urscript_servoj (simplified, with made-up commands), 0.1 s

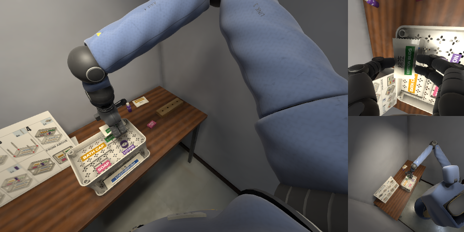R joints 113 9 -107 123 -65 -7 -6, 598 155 210, 28 17 -95, -82 -47 -33, 45, tips 0 -36 161, 15 31 160, -15 32 160. Torso joints 713. Base. Head -15 47. Camera 134 -23 709, 66 -18 -73, -27 -96 0
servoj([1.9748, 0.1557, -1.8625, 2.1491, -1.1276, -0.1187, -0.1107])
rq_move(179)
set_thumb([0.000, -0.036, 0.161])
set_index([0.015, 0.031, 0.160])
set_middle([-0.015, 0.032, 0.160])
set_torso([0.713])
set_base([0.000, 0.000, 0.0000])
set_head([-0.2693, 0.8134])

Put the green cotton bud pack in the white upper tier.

servoj([1.9708, 0.1476, -1.8591, 2.1547, -1.1288, -0.1218, -0.0982])
rq_move(205)
set_thumb([0.000, -0.033, 0.160])
set_index([0.015, 0.029, 0.159])
set_middle([-0.015, 0.030, 0.159])
set_base([0.000, 0.000, 0.0002])
set_head([-0.2676, 0.8137])
